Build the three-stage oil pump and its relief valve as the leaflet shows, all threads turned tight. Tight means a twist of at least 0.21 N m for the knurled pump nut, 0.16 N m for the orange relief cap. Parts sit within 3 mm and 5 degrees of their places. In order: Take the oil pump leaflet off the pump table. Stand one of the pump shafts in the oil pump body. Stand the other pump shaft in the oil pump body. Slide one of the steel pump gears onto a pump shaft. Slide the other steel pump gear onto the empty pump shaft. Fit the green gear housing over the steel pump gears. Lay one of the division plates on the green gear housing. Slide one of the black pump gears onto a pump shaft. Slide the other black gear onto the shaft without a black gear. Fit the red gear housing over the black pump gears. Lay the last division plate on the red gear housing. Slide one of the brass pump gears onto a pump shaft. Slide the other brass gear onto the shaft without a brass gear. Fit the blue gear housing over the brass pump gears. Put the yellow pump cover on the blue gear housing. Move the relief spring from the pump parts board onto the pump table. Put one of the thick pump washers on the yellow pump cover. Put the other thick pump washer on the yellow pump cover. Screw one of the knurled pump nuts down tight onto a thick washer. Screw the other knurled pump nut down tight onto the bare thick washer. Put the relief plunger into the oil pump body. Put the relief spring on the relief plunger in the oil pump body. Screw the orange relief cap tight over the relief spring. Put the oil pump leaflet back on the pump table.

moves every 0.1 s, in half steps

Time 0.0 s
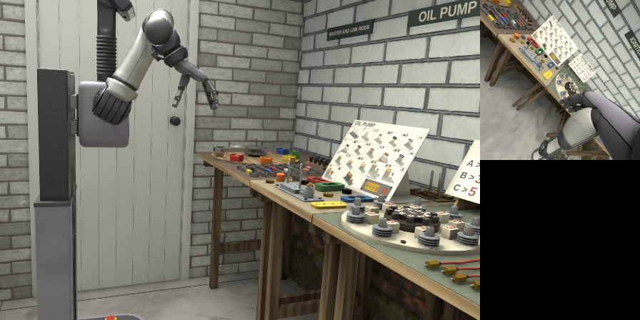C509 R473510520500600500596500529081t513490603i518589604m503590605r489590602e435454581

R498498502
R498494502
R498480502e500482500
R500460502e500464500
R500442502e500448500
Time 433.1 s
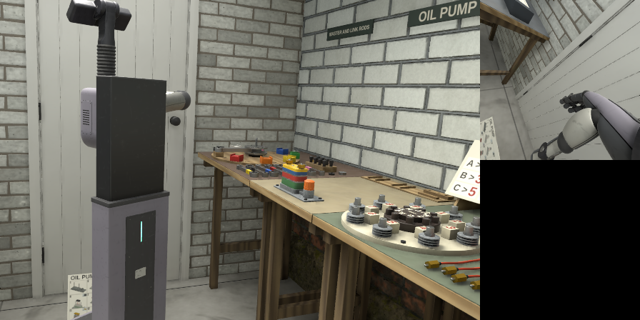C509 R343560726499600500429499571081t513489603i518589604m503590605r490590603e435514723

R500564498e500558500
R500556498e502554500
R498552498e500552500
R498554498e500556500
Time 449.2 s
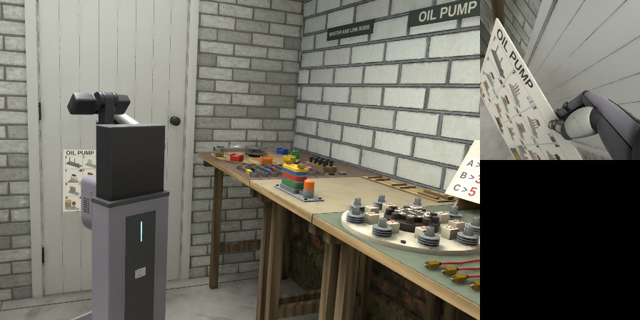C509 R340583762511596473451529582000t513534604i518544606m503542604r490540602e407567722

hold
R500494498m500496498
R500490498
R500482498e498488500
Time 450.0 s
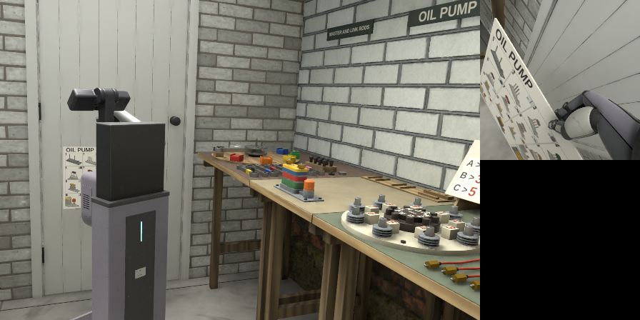C509 R340578762511596473451529582000t513534604i518544606m504543605r490540602e407563723

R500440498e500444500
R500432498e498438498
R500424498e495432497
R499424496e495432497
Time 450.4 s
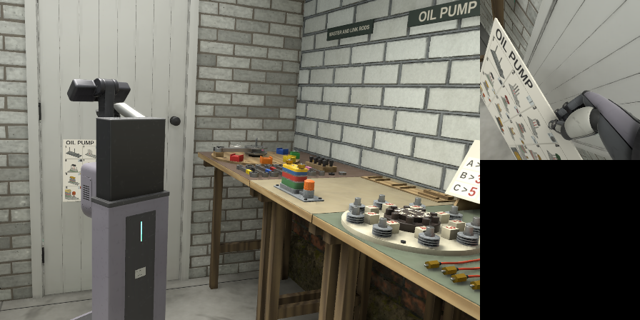C509 R340569762511596473451529582000t513534604i518544606m504543605r490540602e406554722

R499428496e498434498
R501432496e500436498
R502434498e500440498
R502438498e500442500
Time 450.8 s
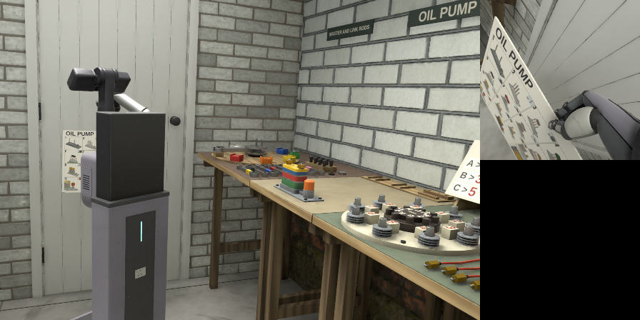C509 R340560762511596473451529582000t513534604i518544606m504543605r490540602e406544722

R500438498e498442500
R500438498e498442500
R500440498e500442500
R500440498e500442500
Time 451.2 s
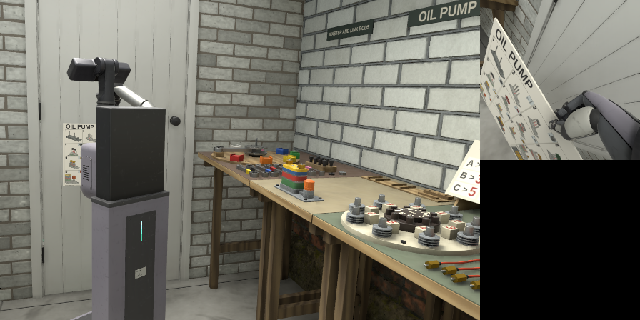C509 R340550762511596473451529582000t513534604i518544606m504543605r490540602e406535722

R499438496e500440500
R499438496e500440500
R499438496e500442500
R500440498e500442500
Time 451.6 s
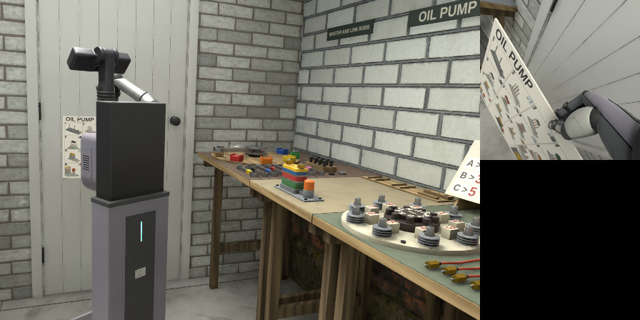C509 R340542762511596473451529582000t513534604i518544606m504543605r490540602e406526722

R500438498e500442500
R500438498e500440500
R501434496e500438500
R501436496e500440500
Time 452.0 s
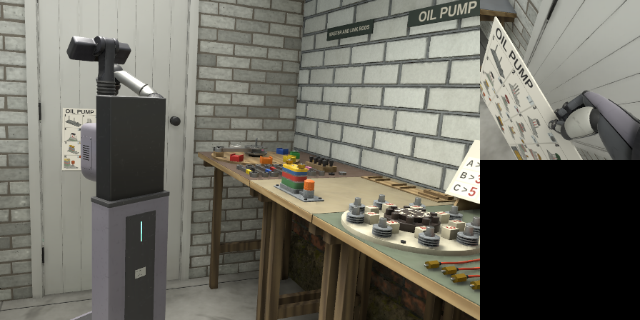C509 R340531762511596473451529582000t513534604i518544606m504543605r490540602e406517722

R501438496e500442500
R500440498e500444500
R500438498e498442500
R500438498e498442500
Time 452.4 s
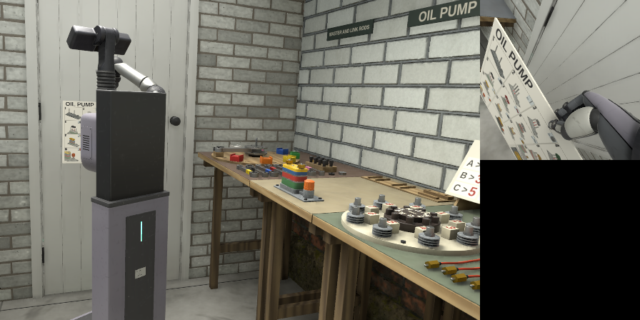C509 R341522762511596473451529582000t513534604i518544606m504543605r490540602e406508722

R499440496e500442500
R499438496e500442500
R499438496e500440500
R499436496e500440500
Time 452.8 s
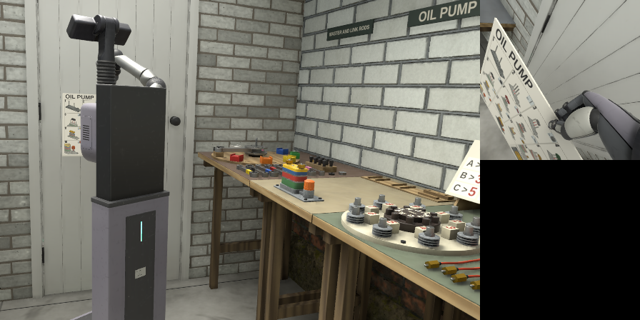C509 R340515762511596473451529582000t513534604i518544606m504543605r490540602e406499722

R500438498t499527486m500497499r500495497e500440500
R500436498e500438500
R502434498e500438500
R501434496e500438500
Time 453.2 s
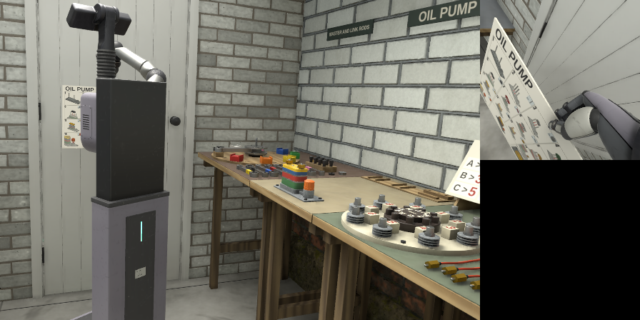C509 R340504762511596473451529582000t513534604i518544606m504543605r489539602e406490722

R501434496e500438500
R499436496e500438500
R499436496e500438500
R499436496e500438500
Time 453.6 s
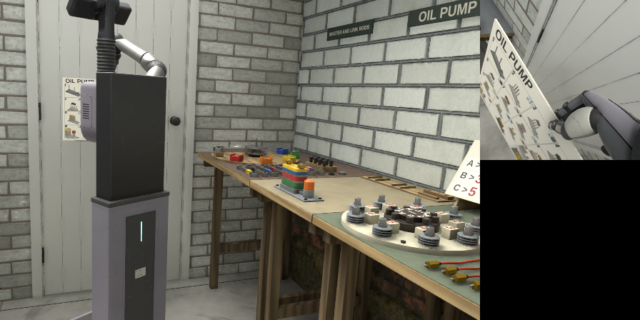C509 R340495762511596473451529582000t513534604i517544606m504543605r489539602e406480722

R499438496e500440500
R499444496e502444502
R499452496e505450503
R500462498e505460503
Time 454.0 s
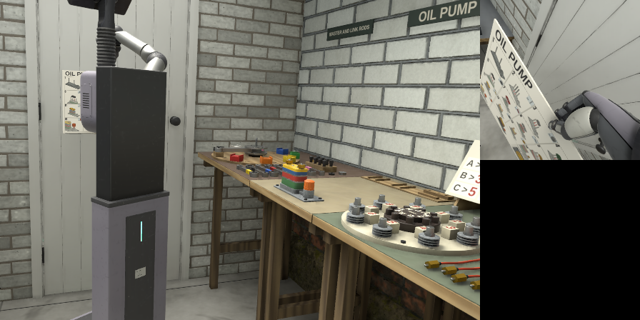C509 R340486762511596473451529582000t513533604i517544606m504543605r489539602e407471722

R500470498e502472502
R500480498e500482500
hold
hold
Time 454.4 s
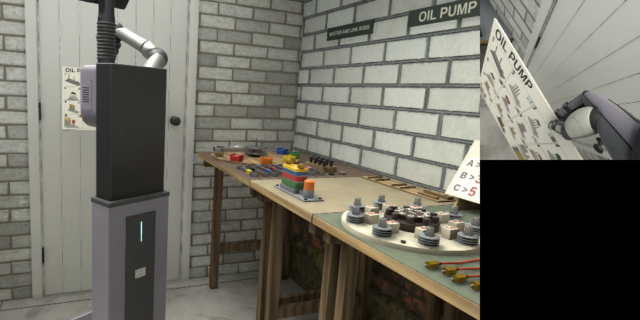C509 R340483762511596473451529582000t513533604i517544606m504543605r489539602e407468723

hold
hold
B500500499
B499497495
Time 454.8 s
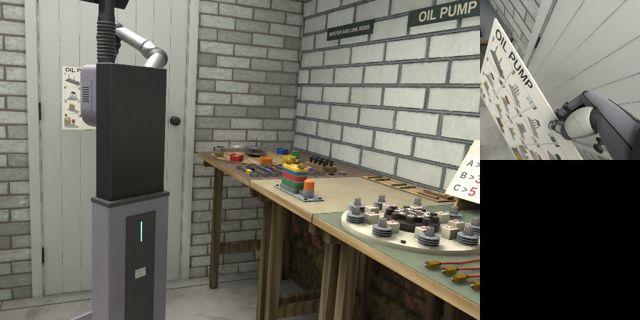C509 R340483762511596473451529582000t513534604i517544606m504543605r489539602e407468723

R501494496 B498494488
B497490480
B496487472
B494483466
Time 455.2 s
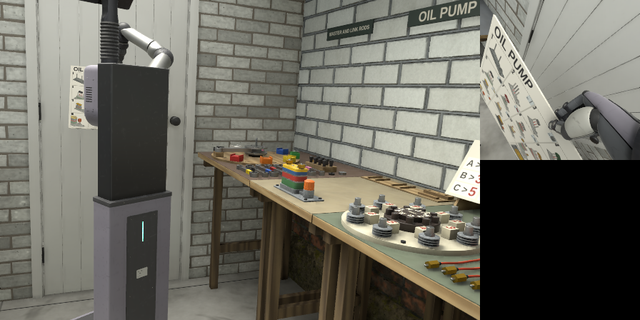C509 R351483767509596472455529585000t513533604i517544606m504543605r489540602e416468724

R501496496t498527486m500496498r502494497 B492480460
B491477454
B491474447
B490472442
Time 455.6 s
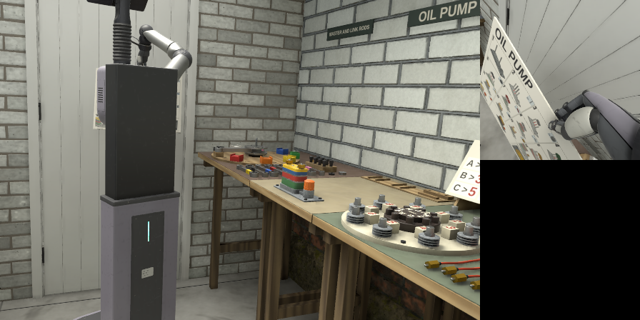C509 R380483775505596471467529590000t512533604i517544606m504543605r489539602e438468724

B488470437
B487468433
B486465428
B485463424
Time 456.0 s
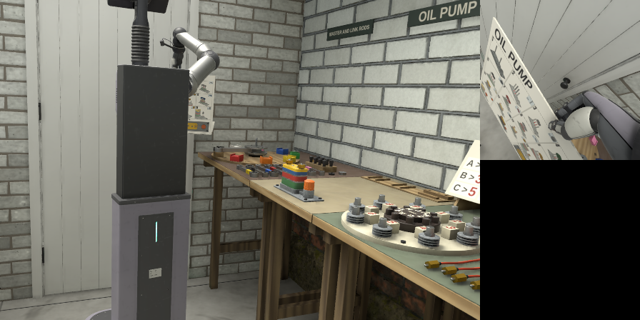C509 R423483781500596471485529595000t512533604i517544606m504542605r489539602e470468720

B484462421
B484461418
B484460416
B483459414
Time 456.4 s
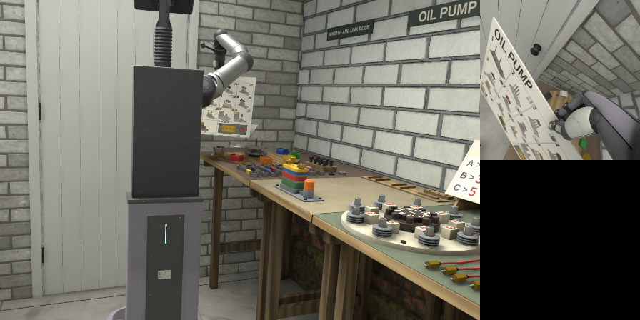C509 R470483778494596471505529596000t512533604i517544606m504542605r489539602e508468706

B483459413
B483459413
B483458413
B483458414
